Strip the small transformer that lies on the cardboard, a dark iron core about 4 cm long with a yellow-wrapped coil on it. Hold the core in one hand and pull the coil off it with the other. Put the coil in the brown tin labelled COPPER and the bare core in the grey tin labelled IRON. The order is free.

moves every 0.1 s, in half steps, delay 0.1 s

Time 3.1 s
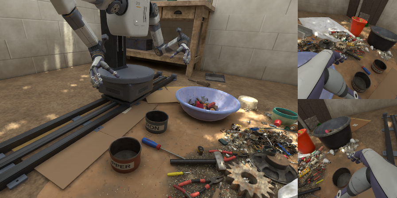C525 R457557416571561465452504412096t515488623i521606624m504606625r487607622l472604602e411465415 L551545505441563450436500577096t515512623i521394624m504394625r487393622l472396602e530545617

hold
Lm500502500
Li498500500m500519499r500511501l500502501
Li496500500m500544485r500542494l502524507
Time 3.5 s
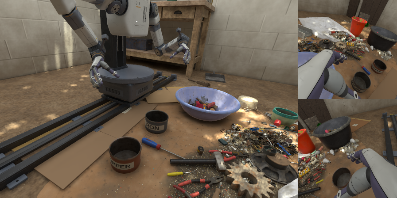C525 R457557416571561465452504412096t515488623i521606624m504606625r487607622l472604602e411465415 L551545505441563450436500577096t515512623i521394624m504396625r487393622l472396602e530545617

Li495500500m502555462r502563467l506554496
Lm502540457r503550448l507561468
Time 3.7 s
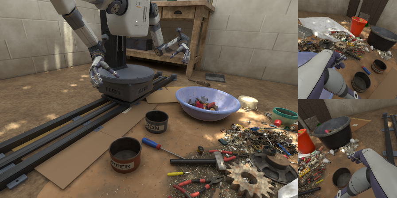C525 R457557416571561465452504412096t515488623i521606624m504606625r487607622l472604602e411465415 L551545505441563450436500577086t515512623i518395624m504429617r487424620l473412608e530545617

Li498500500m502517469l505538455
Ll501511465
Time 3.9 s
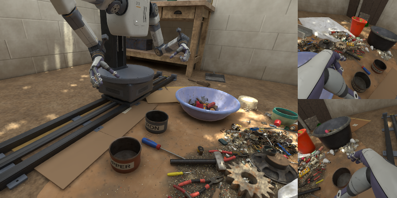C525 R457557416571561465452504412096t515488623i521606624m504606625r487607622l472604602e411465415 L551545505441563450436500577072t515512623i516396624m506455585r490460580l478459586e530546617

Lm500501494l500500486
Lm500500496r500500498l501500496
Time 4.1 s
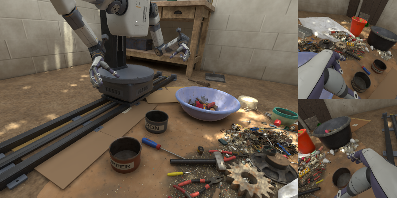C525 R457557416571561465452504412096t515488623i521606624m504606625r487607622l472604602e411465415 L551545505441563450436500577072t515512623i515395624m506456578r490460571l478462564e530545617

Rm500498500 Lr500499496l501499497
Ri498500500m500481499r500489501l500498501 Ll500499497
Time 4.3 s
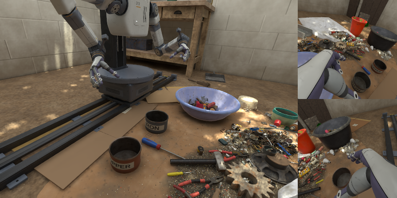C525 R457557416571561465452504412096t515488623i521606624m504606625r487607622l472604602e411465415 L551545505441563450436500577072t515512623i515395624m506456575r490460570l479462562e530545617

Ri496500500m500456485r500458494l502476507 Lr500500498
Ri495500500m502445462r502437467l506446496 Lr500500499
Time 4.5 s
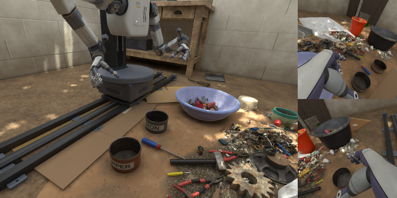C525 R457557416571561465452504412096t515488623i520606624m504593625r487599622l472602603e411465415 L551545505441563450436500577072t515512623i515395624m506456575r490460567l479461560e530545617

Rm502460457r503450448l507439468
Ri498500500m502483469l505462455
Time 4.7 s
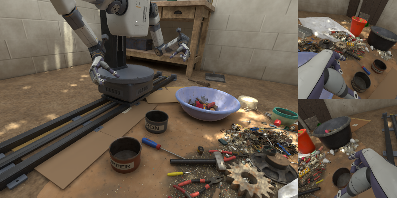C525 R457557416571561465452504412076t515488623i517605624m505552599r488550602l476562605e411465415 L551545505441563450436500577072t515512623i515395624m506456575r490460567l479461560e530545617

Rl501489465
Rm500499494l500500486
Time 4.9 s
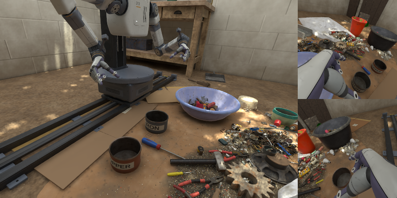C525 R457557416571561465452504412071t515488623i516605624m506544580r490540572l479537570e411465415 L551545505441563450436500577072t515512623i515395624m506456575r490460566l479461560e530545617

Rm500500496r500501495l501500495
Rl501501497 B500497500
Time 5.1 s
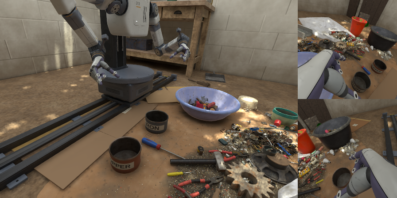C525 R457557416571561465452504412072t515488623i515605624m506543577r490539570l478538563e411465415 L551545505441563450436500577072t515512623i515395624m506456575r490460566l479461560e530545617

Rr500500498l501500498 B500489500
Rr500500499l500501499 B500477500
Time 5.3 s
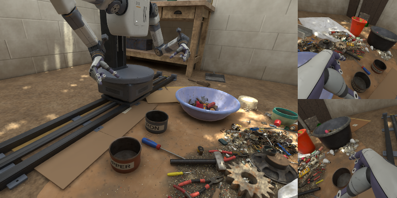C525 R456557416571561465452504412072t515488623i515605624m506544575r490540567l479538561e410465415 L550545504441563450436500577072t515512623i515395624m506456575r490460566l479461560e530545617

B500465500
B500455500
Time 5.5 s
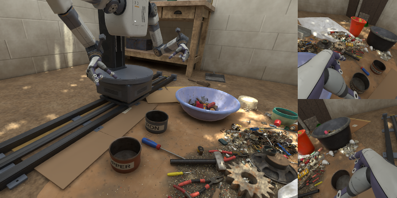C525 R454557411571561465452504412072t515488623i515605624m506544575r490540567l479538560e408465411 L548545500441563450436500577072t515512623i515395624m506456575r490460566l479461560e528545614

B500446499
B500439499
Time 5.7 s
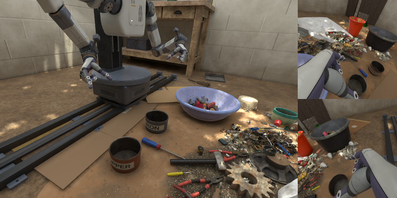C525 R449557402571561465452504412072t515488623i515605624m506544575r490540566l479539560e404465404 L542545491441563450436500577072t515512623i515395624m506456575r490460566l479461560e524545606

B500435500
B500432500
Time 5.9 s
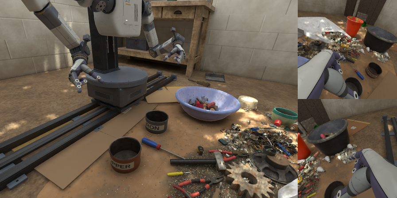C525 R442557391571561464452504412072t515488623i515605624m506544575r490540566l479539560e397465393 L536545480440563450436500577072t515512623i515394624m506456575r490460566l479461560e517546595

B500431500
B500433499
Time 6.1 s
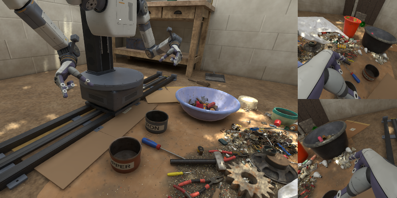C525 R434557379571561465452505412072t515488623i515605624m506544575r490540566l479539560e390465381 L528545467440563450436500577072t515512623i515395624m506456575r490460566l479461560e510546583

B500436499
B500442499
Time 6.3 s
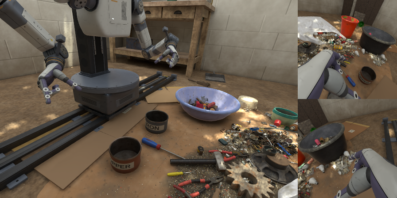C525 R427557366571561465452505412072t515488623i515606624m506544575r490540566l479539560e383465368 L521545455440563450436500577072t515512623i515394624m506456575r490460566l479461560e503546570

B500450500
B500458500
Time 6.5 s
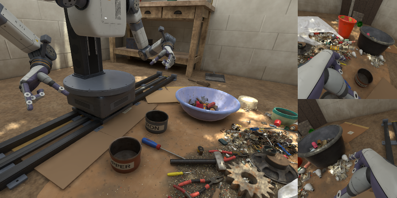C525 R421557356571561465452505412072t515488623i515606624m506544575r490540566l479539560e376465357 L515545445440563450436500577072t515512623i515394624m506456575r490460566l479461560e496546559

B501467500
B501479500
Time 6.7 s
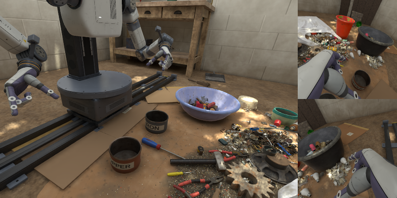C525 R416557349571561465452505412072t515488623i515606624m506544575r490540566l479539560e371465349 L510545437440563451436500577072t515512623i515395624m506456575r490460566l479461560e491545551

B500491500
hold
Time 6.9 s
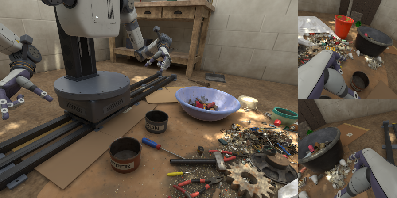C525 R415557345571561465452505412072t515488623i515606624m506544575r490540566l479539560e369465345 L509545434440563451436500577072t515512623i515394624m506456575r490460566l479461560e489545547

hold
hold
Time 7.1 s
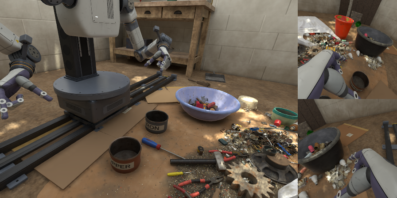C525 R415557346571561464452504412072t515488623i515606624m506544575r490540566l479539560e368465344 L509545434440563450436500577072t515512623i515394624m506456575r490460566l479461560e489545546

hold
R500502498506504494500t500504501i500496501 Lt500496501i500504501
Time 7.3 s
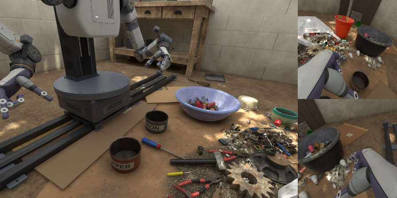C525 R415557346571561464452504412072t515488623i515606624m506544575r490540566l479539560e369465345 L509545434440563450436500577072t515512623i515394624m506456575r490460566l479461560e489545547

R502506498515508487500t500512501i500489501 Lt500488501i500511501
R504510496526514476500t500512501i500487501 Lt500488501i500513501
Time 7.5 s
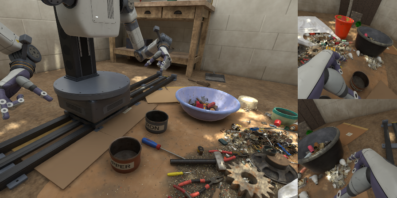C525 R415557346572560465451508413068t515490624i515602625m506544575r490540566l479539560e369465345 L509545434440563450436500577068t515510624i515398625m506456575r490460566l479461560e489545547

R508514499537520467500t500513500i500487500 Lt500487500i500513500
R512514499543526461500t500512500i500487500 Lt500488500i500513500
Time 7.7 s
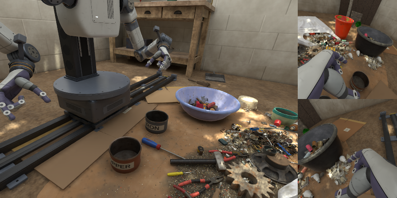C525 R415558345575557467448520417054t515500624i515593625m506544575r490540566l479539560e370463344 L509545434440563450436500577054t515500624i515407625m506456575r490460566l479461560e489545547

R514514501545530461500t500512500i500494500 Lt500488500i500506500
R516512501547532461500t500506500i500494500 Lt500494500i500506500
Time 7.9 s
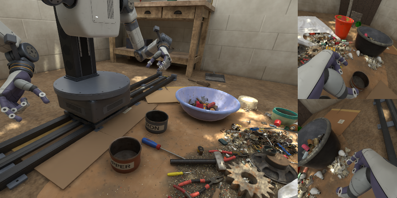C525 R417560345580551467445539426042t515507624i515585625m506544575r490540566l479539560e371461344 L509545434440563450436500577042t515493624i515415625m506456575r490460566l479461560e489545547

R520510503547534463500t500504500 Lt500496500
R522508506547534463500t500506500i500492500m500500499r500500499l500500499 Lt500494500i500508500m500500499r500500499
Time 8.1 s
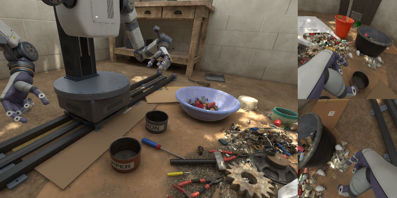C525 R418561345582546466444556439037t515511624i516583625m506544575r490540566l479539560e372459344 L509545434440563450436500577037t515489624i516417625m506456575r490460566l479461560e489546547

R523506510549536466500t500502500i500499500 Lt500498500i500501500
R525504512549536466500t500507499i500492499m500500499r500500499 Lt500493499i500508499m500500499r500500499l500499499
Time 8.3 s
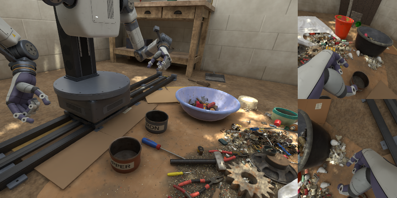C525 R421561346583541463445571456031t515515624i515578625m506544574r490540566l479539559e373457344 L509545434440563450436500577032t515485624i516422625m506456574r490460566l479461560e489545547

R529504512549538467500t500498500i500502500m500500501r500500501 Lt500502500i500498500m500500501r500500501l501500500
R529502514547538467500m500500501r500500501 Lm500500501r500500501
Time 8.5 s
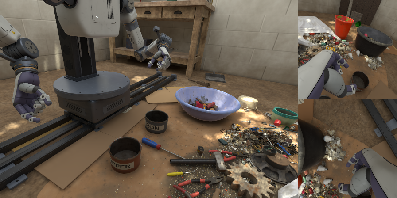C525 R423561347583538459450583475028t515517624i515576625m506544574r490540565l479539559e373454344 L509545434440563450436500577028t515483624i515424625m506456574r490460566l478461559e489545547

R531500514546540469500l500500501 Ll500500501
R531498516548540471500
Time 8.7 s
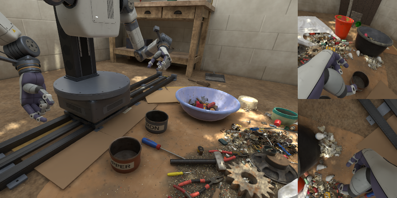C525 R426562348581535454457590494032t515514624i515579625m506544575r490540566l479539559e372453345 L509545434440563450436500577033t515486624i515421625m506456575r490460566l479461560e489545547

R533498516548540471500
R535498517548540471500
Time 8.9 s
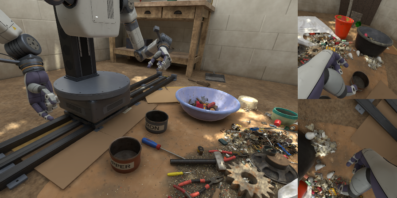C525 R429561349578536449467593514033t515513624i515580625m506544575r490540566l479539560e372452345 L509545434440563450436500577034t515487624i515420625m506456575r490460567l479461560e489545547

R537496519548540471500
R539494519550540474500
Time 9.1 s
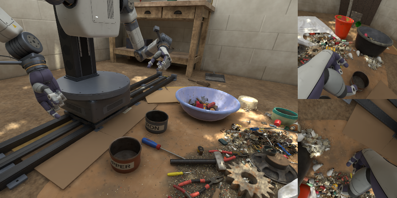C525 R432561351574537444479592532034t515513624i515580625m506544575r490540566l479539560e370451346 L509545434440563450436500577034t515487624i515420625m506456575r490460567l478461560e489545547

R539494519550540476500
R541494519550540476500
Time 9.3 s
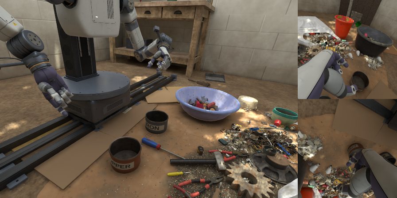C525 R436561353570540441492587549034t515513624i515580625m506544575r490540566l479539560e368451347 L509545434440563450436500577034t515487624i515420625m506456575r490460567l478461560e489545547

R543492519550542476500
R543490519550542476500
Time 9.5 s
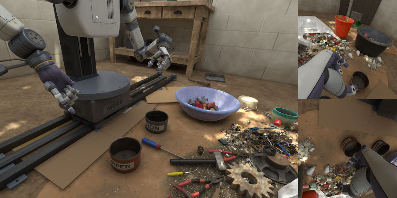C525 R439560354565544438507578563034t515513624i515580625m506544575r490540566l479539560e366452347 L509545434440563450436500577034t515487624i515420625m506456575r490460567l478461560e489545547

R543490519550540478500
R545488521550540478500
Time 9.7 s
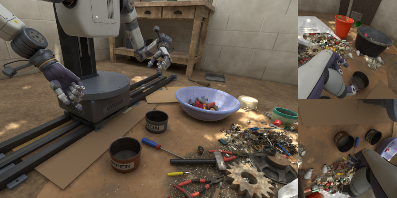C525 R443559356560549437522566572034t515513624i515580625m506544575r490540566l479539560e364454348 L509545434440563450436500577034t515487624i515420625m506456575r490460567l478461560e489545547

R545488521552542478500
R547488521552542480500
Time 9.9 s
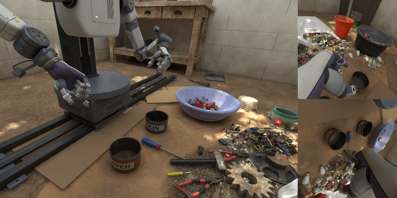C525 R447559358556556438536551578034t515513624i515580625m506544575r490540566l479539560e363457349 L509545434440563450436500577034t515487624i515420625m506456575r490460567l478461560e489545547

R547488521552540480500
R547486521552540480500
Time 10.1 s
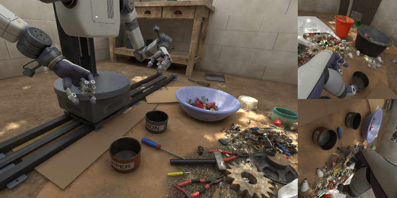C525 R452558360551562441550534579034t515513624i515580625m506544575r490540566l479539560e361460349 L509545434440563450436500577034t515487624i515420625m506456575r490460567l478461560e489545547

R549486522552540480500
R549486520553540482500
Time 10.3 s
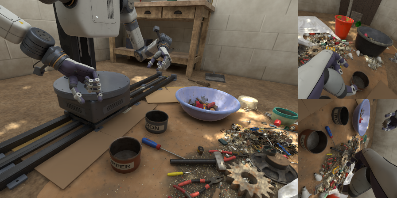C525 R456557362548569446562517576034t515513624i515580625m506544575r490540566l479539560e360464349 L509545434440563450436500577034t515487624i515420625m506456575r490460567l478461560e489546547

R549486520553540482500 L502500498
R549484522553540482500 L508502495506498502500
